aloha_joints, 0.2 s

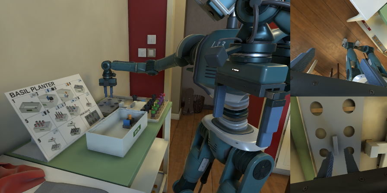R joints 45 59 -27 52 60 -94 91, 458 -606 86, 0 1 -100, -94 35 0, 27. L joints 98 91 -70 139 113 -108 51, 253 329 293, 0 -1 -100, 0 -100 1, 110. Torso joints 474. Base. Camera 507 589 447, -24 -92 -30, -97 25 0
[1.718, 1.590, -1.219, 2.418, 1.965, -1.889, 0.895, 1.00, 0.794, 1.033, -0.479, 0.914, 1.054, -1.637, 1.586, 0.24, 0.474, 0.000, 0.000, 0.000]

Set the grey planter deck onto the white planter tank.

[1.719, 1.590, -1.219, 2.419, 1.965, -1.889, 0.895, 1.00, 0.796, 1.004, -0.472, 0.847, 1.028, -1.601, 1.676, 0.24, 0.474, 0.000, 0.000, 0.000]
